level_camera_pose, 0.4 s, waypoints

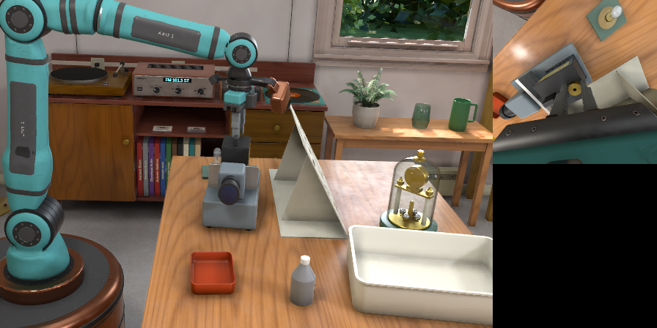R 2 528 1517, 0 100 0, 35 0 94, 22. Camera 725, 2 38 92, 100 -5 0
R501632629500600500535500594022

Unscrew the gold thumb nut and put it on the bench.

R501632629500600500434501575016
